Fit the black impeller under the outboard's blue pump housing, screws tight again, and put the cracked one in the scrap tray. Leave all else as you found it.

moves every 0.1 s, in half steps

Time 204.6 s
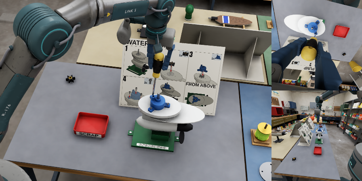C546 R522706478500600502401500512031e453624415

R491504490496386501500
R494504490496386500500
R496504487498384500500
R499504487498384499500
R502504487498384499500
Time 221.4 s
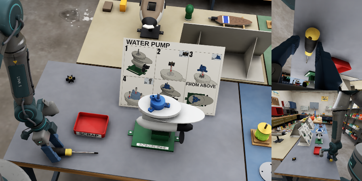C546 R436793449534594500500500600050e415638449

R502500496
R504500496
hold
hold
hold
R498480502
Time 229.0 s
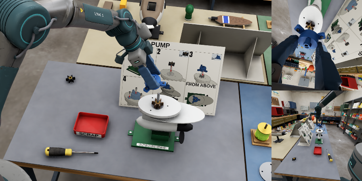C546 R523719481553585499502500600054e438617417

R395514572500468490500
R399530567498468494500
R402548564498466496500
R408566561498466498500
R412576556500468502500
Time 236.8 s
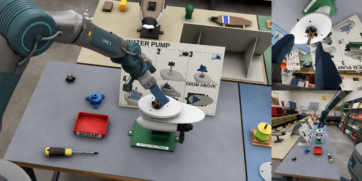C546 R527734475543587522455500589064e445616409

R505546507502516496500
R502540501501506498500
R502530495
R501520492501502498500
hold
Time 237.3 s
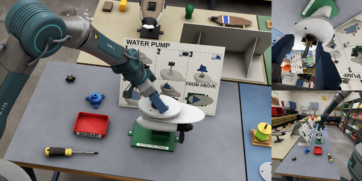C546 R528743475546587520460500592064e449621414

R496500498
hold
R498498499500500500460
R498496499500500500460
R498496499500500500460
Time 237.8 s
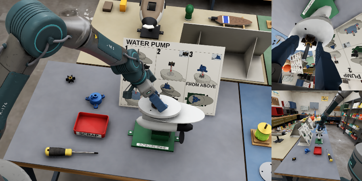C546 R528743474546587520460500592044e449621414

R496496498500500500460
R496496505500498500490
R496496505500500500490
R496494505501500498490
R496486505
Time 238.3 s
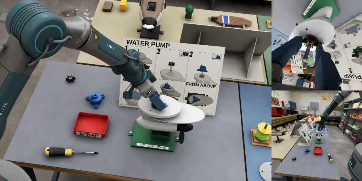C546 R528743474546587520460500592042e449621414

R496480505
R496480505
hold
hold
hold
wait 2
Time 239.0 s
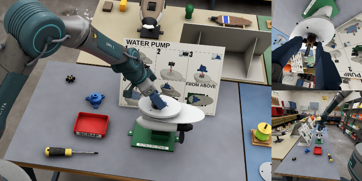C546 R528742474546587520460500592042e448621414

R496472505501498503500
R496450505
R496430505
R494424504503498499500
R481418505501494498500
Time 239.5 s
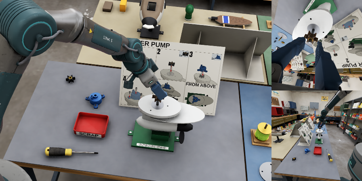C546 R528728475544587522459498591033e445616409

R458426506499486497490
R430460508500474496467
R444488505499480497500
hold
hold
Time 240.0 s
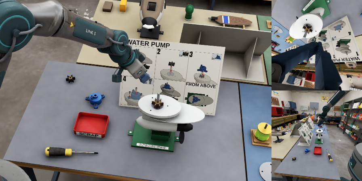C546 R517721476543586527447500585000e436609404

hold
hold
R511504493500508500540
R528514489500516500540
R535518488500518500540
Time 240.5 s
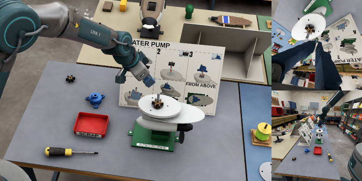C546 R522724475544587523454500589017e438611405

R532516488500518500540
R518506491500512500534
hold
hold
R496496498
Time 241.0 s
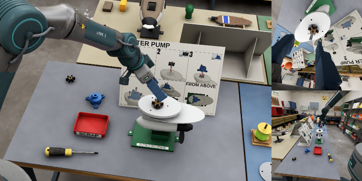C546 R525725473546587520460500592064e441613407

R498500499
R501516503
R504532506501502498500
R507544509
R505550509500502500500
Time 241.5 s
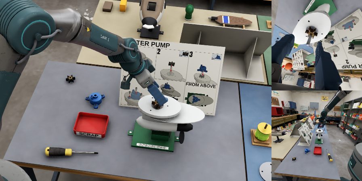C546 R527733475546586519461500592064e444616410

R504548506
R502542501
R500532496
R501522492
R500508494
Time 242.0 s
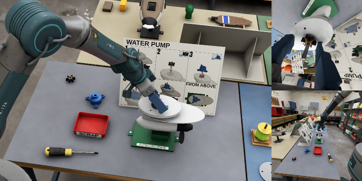C546 R528743475546587519462500592064e449621415

hold
hold
R496496498500500500460
R498498499500500500460
R498498499500500500460
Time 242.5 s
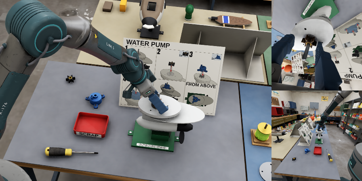C546 R528743475546587519462500592057e449622415

hold
R496496498501500498460
R495498502501500498490
R495496502500500500490
R497488503500500500490
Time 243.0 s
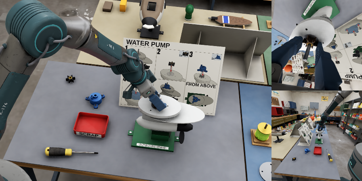C546 R529743474546587519462500592042e449621414

R497480503
hold
hold
R496492505
hold
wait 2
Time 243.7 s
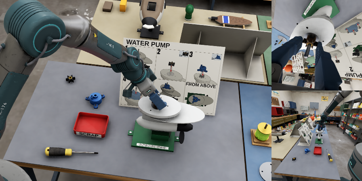C546 R529742474546587518462500593042e448621414

R496472505502498501500
R494450504501498503500
R494430504
R492424503500498500500
R481418505499494497500
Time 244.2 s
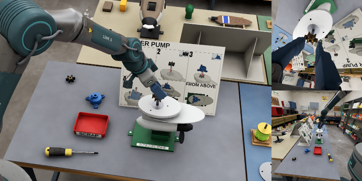C546 R528728475545587520460499592033e444616410

R458428506499486497465
R447460505499482497500
R465486503499488497500
hold
R500500500
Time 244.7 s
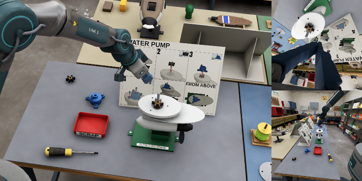C546 R520721476545586524452501588000e437610405

hold
hold
R507504495500506500540
R519514490500512500540
R523518487500514500540
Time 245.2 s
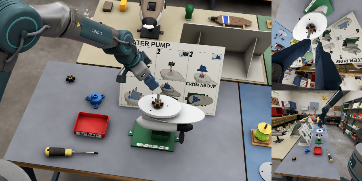C546 R523724474545586521457500590032e439611406

R520514488500514500540
R511506492500508500524
hold
hold
hold
R500516504500502500500
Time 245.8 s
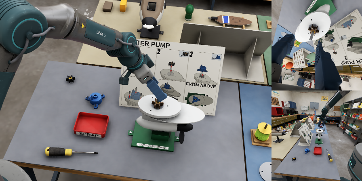C546 R525725473546587519461500592063e441613407

R505534509
R507548509500502500500
R506550507
R502548505501502498500
R502542501
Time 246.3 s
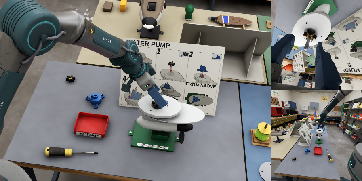C546 R528738475547587518463500593063e446619413

R501532496
R501520492
R500508494
hold
R496498499
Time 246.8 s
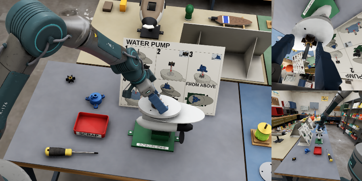C546 R528743475547586518463500593063e449622415

R496498499500500500460
R496498499500500500460
R496498499500500500460
R496498499500500500460
R496498505500500500490
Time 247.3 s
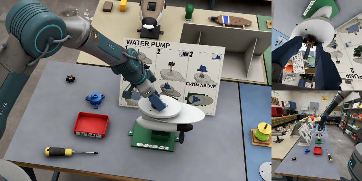C546 R529743474547586518464500593042e449622415

R496498505500500500490
R496496505500500500490
R496488505
R496482505
R496480505
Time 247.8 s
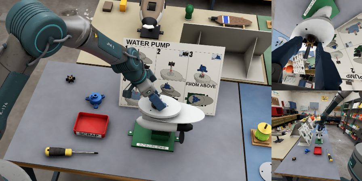C546 R529743474546587517464501593042e449621415

hold
hold
hold
hold
hold
R496470505502498501500
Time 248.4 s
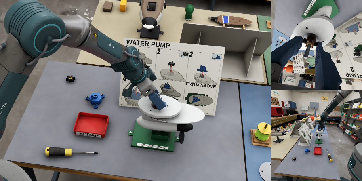C546 R529742474546587517464501593042e448621414

R496448505
R496428505502498501500
R494424504
R480422507501494498500
R460424510501486496500
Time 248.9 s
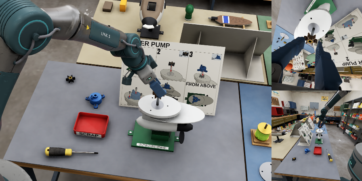C546 R526725475545587520460500592033e443615409

R418448514500470494490
R396484512501460494467
R430498507500472496500
R477500502
hold
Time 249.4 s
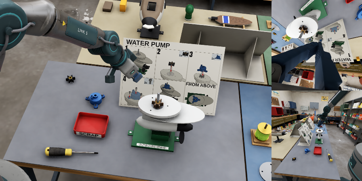C546 R511721477543585529442502581000e432607403

hold
hold
R512500494500508500540
R530506490500520503540
R548512487501530503540
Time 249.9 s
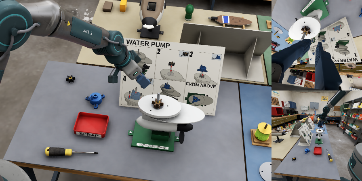C546 R515723476544586525451500587032e434609404

R557514484501534503540
R551512484499530502524
R537508486500524500500
R518502492501514498500
hold
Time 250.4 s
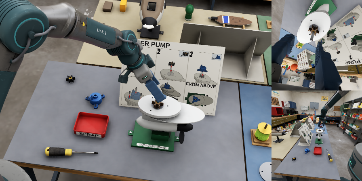C546 R526726473547587515470500595063e441614409

hold
hold
R501516503
R504534508500498500500
R508546509
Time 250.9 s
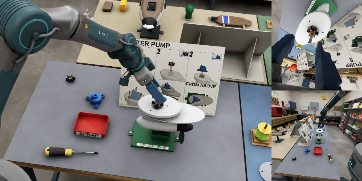C546 R527731474547587515469500595063e443616411

R506548506500498500500
R503548503
R502542501501498498500
R501530498
R500520494
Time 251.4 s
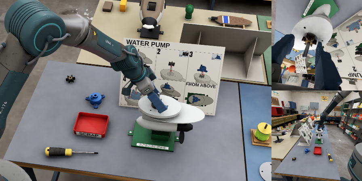C546 R529742475548586516468500595063e448621415

R500508494
R498502495
hold
R496498499500500500460
R496498499500500500460
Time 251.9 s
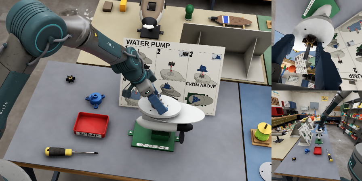C546 R529743474548586516468500595063e449622415

R496498499500500500460
R496498499500500500460
R496498499500500500490
R496498499500500500490
R496498499500500500490
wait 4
R496492499
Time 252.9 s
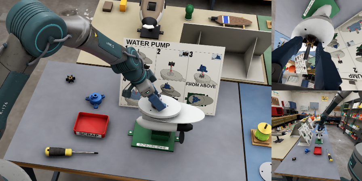C546 R529743474548586516468500595042e449622415

R496486499
R498480499
R498482499
R498488499
hold
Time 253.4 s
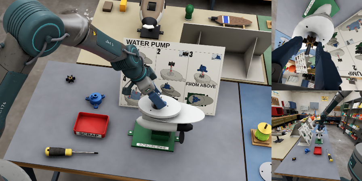C546 R529740474548586516468500595042e448621414

hold
R496484499
R496470499
R496460499498500499500
R498460499
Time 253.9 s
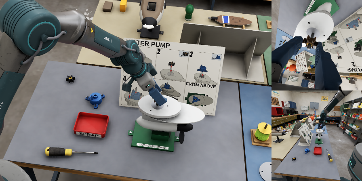C546 R529735474548587515468501595042e446619413

R498458499
R496458499
R496462499
R498468499
R498482499
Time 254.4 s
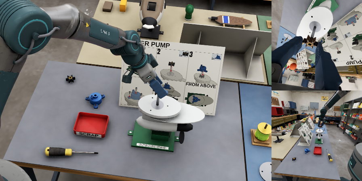C546 R529726474548587516468501595042e443615410

hold
R496496499
hold
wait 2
R487486500502496501500
R472478503501488503500
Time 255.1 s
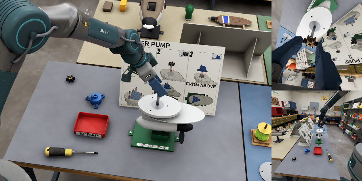C546 R527724474547587517466500594042e442614409

R440494507497474501500
R410522510496462500500
R390540513496454498500
R386544513498450499500
R400546510499456502500
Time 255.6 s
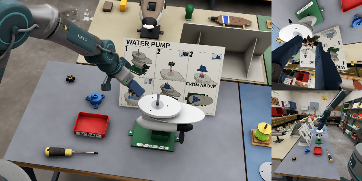C546 R502732477538587531433503574042e434609406

R420544507499464502500
R431544507499468501500
R447534506500476503500
R468520504500486503500
R480512502501490502500
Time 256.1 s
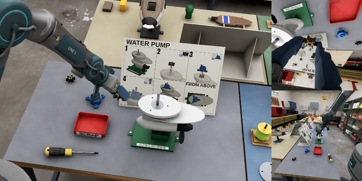C546 R489741479530588538418503558042e433610408

R483510500501492502500
R483510499501492502500
R483512499501490502500
R483512499501490502500
R484512500503492501500
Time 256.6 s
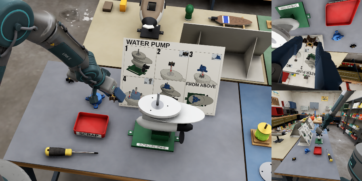C546 R485744479527588539415503552042e433611410

R483512498503492501500e504506507
R482512497503490501500
R482516501502490499500
R479528500500490500500
R476520501502488499500
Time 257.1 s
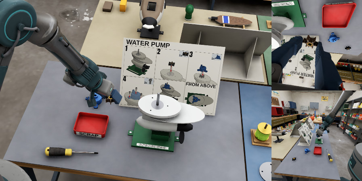C546 R481748480523588541411502545042e434612411

R462534499502482499500
R450548501503478501500
R445554504503474501500
R436564505503470501500
R428570506503468503500
